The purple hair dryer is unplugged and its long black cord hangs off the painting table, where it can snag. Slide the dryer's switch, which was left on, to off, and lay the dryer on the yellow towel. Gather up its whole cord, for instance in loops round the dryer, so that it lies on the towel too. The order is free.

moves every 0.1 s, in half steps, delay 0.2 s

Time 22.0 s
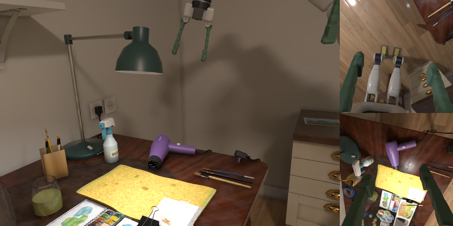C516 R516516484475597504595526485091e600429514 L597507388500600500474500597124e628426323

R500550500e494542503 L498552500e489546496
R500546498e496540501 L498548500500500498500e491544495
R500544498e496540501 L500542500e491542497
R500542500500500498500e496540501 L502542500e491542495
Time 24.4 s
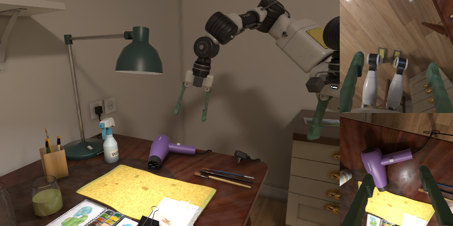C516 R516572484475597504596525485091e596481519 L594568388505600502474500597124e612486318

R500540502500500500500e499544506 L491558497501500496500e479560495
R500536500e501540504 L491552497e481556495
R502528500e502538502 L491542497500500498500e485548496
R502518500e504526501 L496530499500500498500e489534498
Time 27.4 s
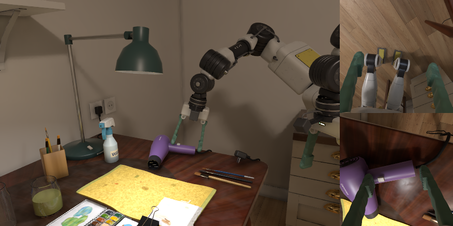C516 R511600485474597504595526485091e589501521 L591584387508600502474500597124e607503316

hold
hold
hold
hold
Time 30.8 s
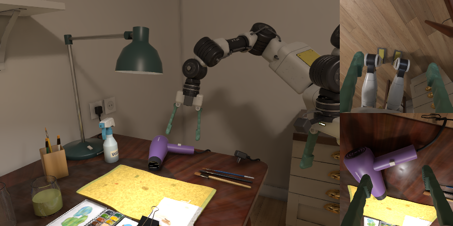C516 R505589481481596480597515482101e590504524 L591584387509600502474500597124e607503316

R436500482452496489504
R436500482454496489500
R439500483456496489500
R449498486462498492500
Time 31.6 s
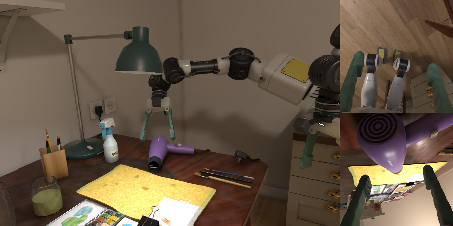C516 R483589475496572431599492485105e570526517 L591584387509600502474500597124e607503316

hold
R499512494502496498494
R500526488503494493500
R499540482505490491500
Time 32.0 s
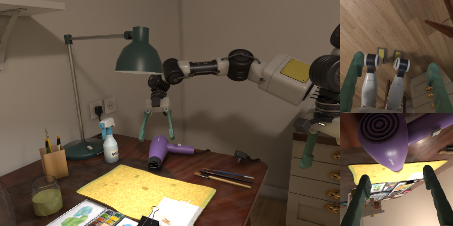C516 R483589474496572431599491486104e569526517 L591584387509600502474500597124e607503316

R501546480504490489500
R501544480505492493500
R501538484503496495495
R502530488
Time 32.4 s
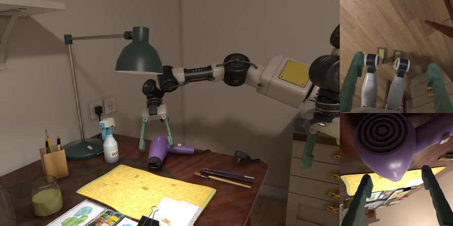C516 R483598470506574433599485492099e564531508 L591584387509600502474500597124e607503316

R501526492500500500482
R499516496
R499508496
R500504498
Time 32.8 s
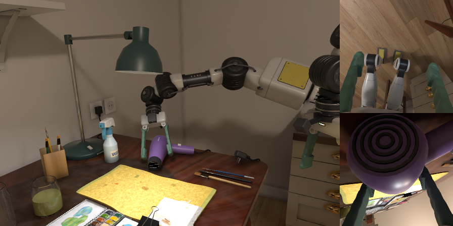C516 R483603468507574434599485493075e562534508 L591584387509600502474500597124e607503316

hold
hold
R500500500500500500482
hold
hold
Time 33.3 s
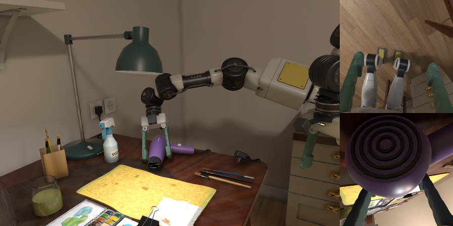C516 R483604468507575434599485493076e562534508 L591584387509600502474500597124e607503316

hold
hold
hold
R500500500500500500490
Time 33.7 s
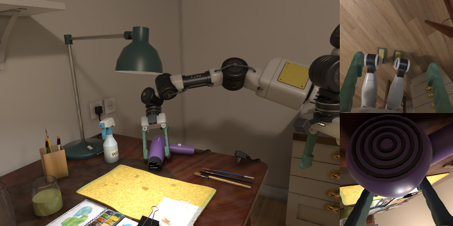C516 R483604468507575434599485493064e562534508 L591584387509600502474500597124e607503316

R500500500500500500490
R500500500500500500490
hold
R500498500
R500494500
R500486500
R500474500
R500466500
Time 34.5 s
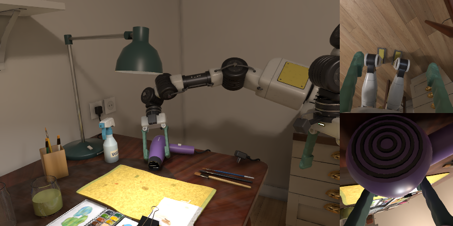C516 R483603468507574433599485493064e563533508 L591584387509600502474500597124e607503316

R500466500
R502472500
R502484500502500498500
hold
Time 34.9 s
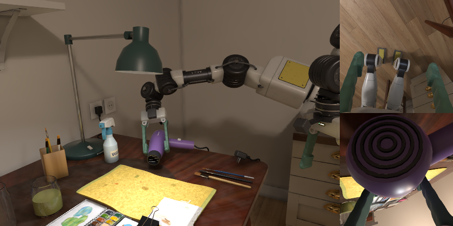C516 R483597468506574433599485493064e563530508 L591584387509600502474500597124e607503316

hold
hold
hold
hold
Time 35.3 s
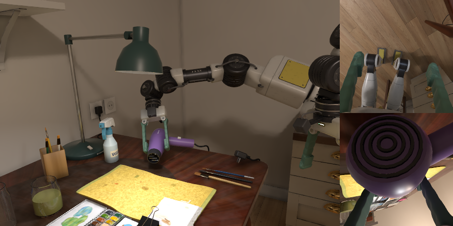C516 R483596468507574434599485493064e563530507 L591584387509600502474500597124e607503316

hold
hold
hold
hold
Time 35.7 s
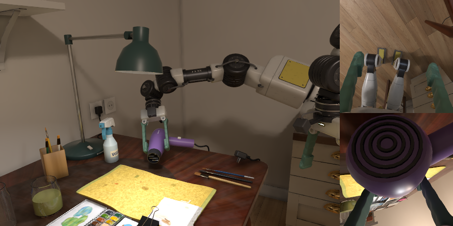C516 R483596468507574434599485493064e563530507 L591584387509600502474500597124e607503316

hold
hold
hold
hold
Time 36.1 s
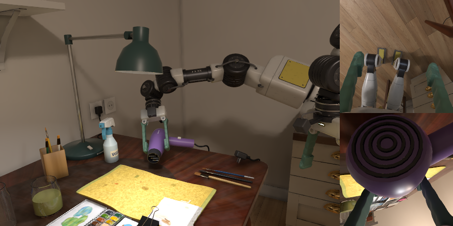C516 R483596468507574434599485493064e563530507 L591584387509600502474500597124e607503316

hold
hold
hold
hold
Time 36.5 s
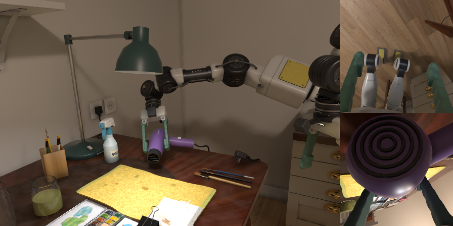C516 R483596468507574434599485493064e563530507 L591584387509600502474500597124e607503316

hold
hold
hold
hold
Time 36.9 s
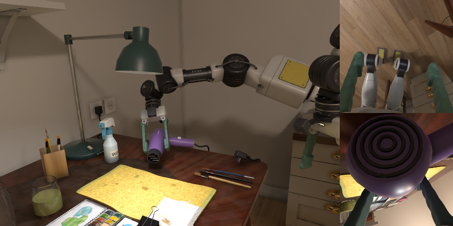C516 R483596468507574434599485493064e563530507 L591584387509600502474500597124e607503316

R491494495502508500500
R478490487502520500500
R466486479502530498500
R457484472502540498500
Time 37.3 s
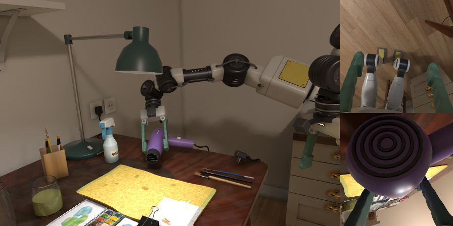C516 R481596467502575434598485486064e564530508 L591584387509600502474500597124e607503316

R452482467500546498500
R451480469500546500500
R456484477500546500500
R463490482500546500500
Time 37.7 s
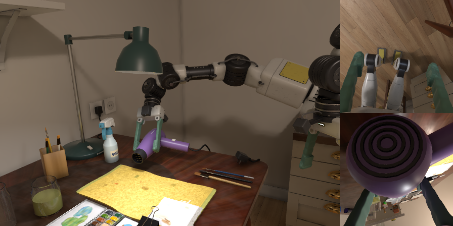C516 R471593461483575436589484458064e565530512 L591584387509600502474500597124e607503316

R470496491500548500500
R475500494500548500500
R477500494500546500500
R477502494500546500500
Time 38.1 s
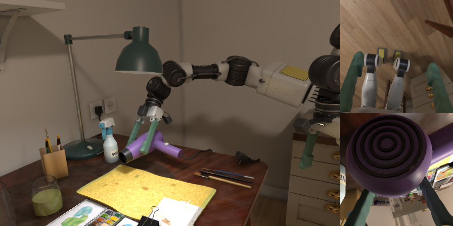C516 R464592458462575446570485430064e568532518 L591584387509600502474500597124e607503316

R475502496500546500500
R477502496500546500500
R479502495500546500500
R479502495500546500500
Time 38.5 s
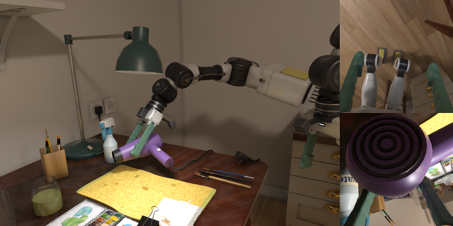C516 R459593457447575461544485411064e569533519 L591584387509600502474500597124e607503316

R481504495500546500500e483504472
R484508490498548500500e480504465
R490512489498548500500e479496455
R492512487498546500500
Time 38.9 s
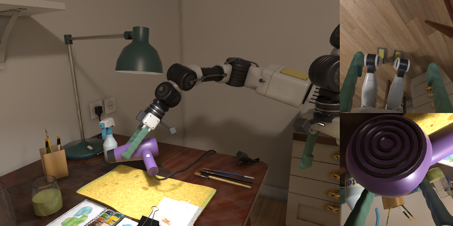C516 R455595456436574480512485402064e565533514 L591584387509600502474500597124e607503316

R494512487498546500500
R496514486496546501500e474510437
R496514488496542501500e473522444 Le500500498
R498518490494536501500e474528453
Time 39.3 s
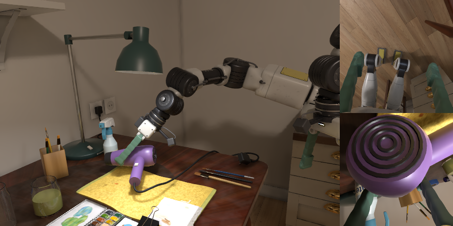C516 R454597453432573501480483404064e560533502 L591584387509600502474500597124e607503316

R499518492494526503500e483524470
R499518496496514503500e490522489
R500514500
R500508502500502498500
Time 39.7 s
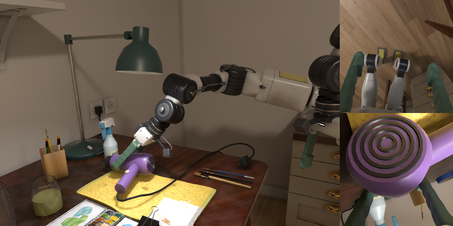C516 R453602452432572511463479410064e556539495 L591584387509600502474500597124e607503316

R502504500
hold
hold
hold
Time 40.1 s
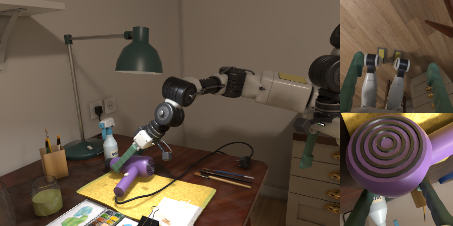C516 R453603452432573512462479410064e556539494 L591584387509600502474500597124e607503316

hold
hold
hold
hold
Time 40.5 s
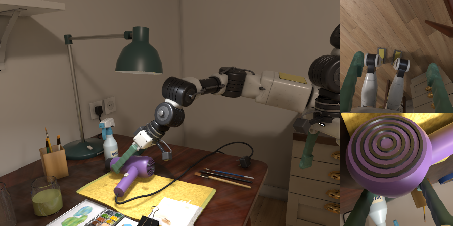C516 R453603452432573512462480410064e556539494 L591584387509600502474500597124e607503316

hold
hold
hold
hold
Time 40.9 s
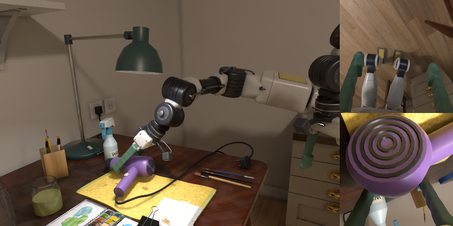C516 R453603452432573512462480410064e556539494 L591584387509600502474500597124e607503316

hold
R500500500496502503511
R500500500494500503530e503512516
R500500500496500503500e500514514
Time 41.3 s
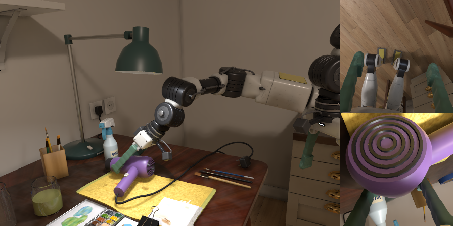C516 R453603452432572512462479410064e556539495 L591584387509600502474500597124e607503316

hold
R502502500502500500500
R504488499502500500500
R516478499
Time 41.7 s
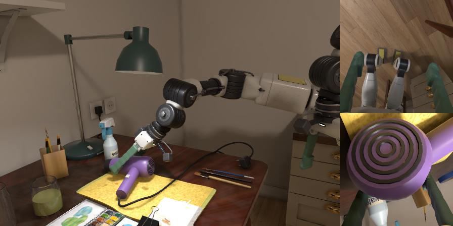C516 R453603452431572511462477410094e556541496 L591584387509600502474500597124e607504316

R524466496
R532458495502498498500
R540454494501496496495
R548456496503490493500
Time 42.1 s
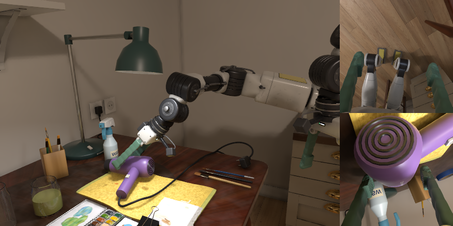C516 R458597451431572511463478410094e558537497 L591584387509600502474500597124e607504316

R553464500505482491491
R557474501504472489500e526472549
R561478502504466487496e531470554
R563478502506464485500e536462551
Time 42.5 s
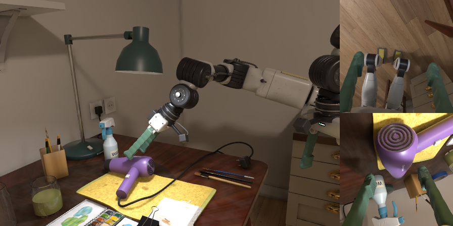C516 R469589450434575504474482405085e562531505 L591584387509600502474500597124e607504316

R565482502506466485500e536468547
R567482501504466485500e538468545
R576488504504466485500e540472546
R586492507504468485500e543468544
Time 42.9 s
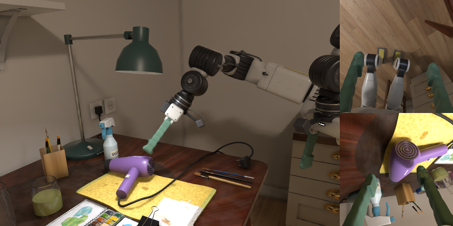C516 R483584451442581491497487401081e570524515 L591584387509600503474500597124e607504316

R598500507504470485497e550466547
R605506508504470487500e554468546
R608508507504470487500e552478546
R609510509504470487500e544496546
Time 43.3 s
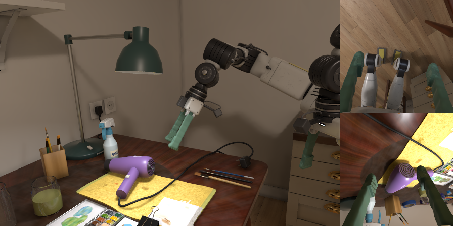C516 R503584452453586482519490402078e580518526 L591584387509600503474500597124e607503316

R609508509504470487500e541500542
R609508509504470485500e541500538
R611508509506470485500e544492534
R610508507504470487497e542498532
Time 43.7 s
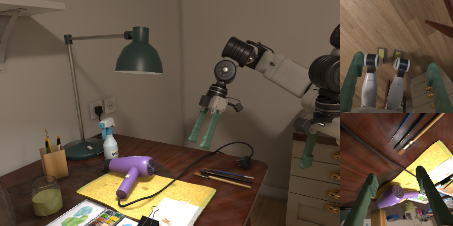C516 R526586454465590475539490409078e590517535 L591584387509600502474500597124e607503316

R610508507504472487500e537504531
R607508509504472487500e539500526
R601508510504472487500e538498522
R584504507504478487500e525502518
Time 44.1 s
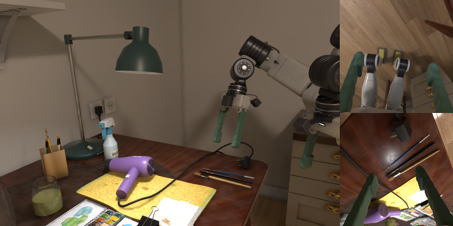C516 R549587455477593472557489418075e599517542 L591584387509600502474500597124e607503316

R561504504503484491500
R531502503501490494500
hold
hold
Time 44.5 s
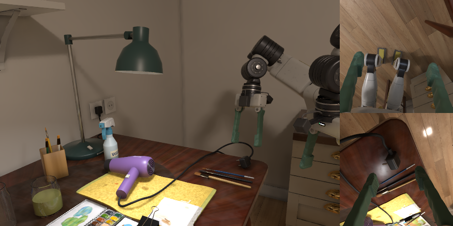C516 R563588456486595471566487426075e603519546 L591584387509600502474500597124e607503316

hold
hold
R498514500498496500496
R494530501496488499500
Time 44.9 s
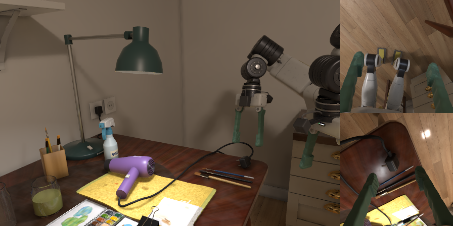C516 R563588456487595471566487426075e603518546 L591584387509600502474500597124e607503316

R492546501491484497500
R490554500489482498500
R491552495492486499500
R495544493496492499500
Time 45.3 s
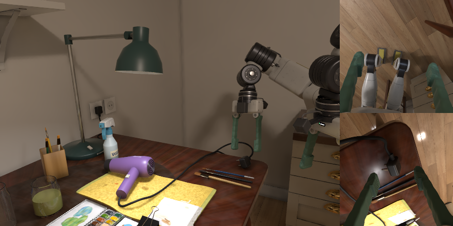C516 R561597456492593465573482435071e602526548 L591584387509600502474500597124e607503316

R498536488
R498530488500500500479
R499522492
R499514494
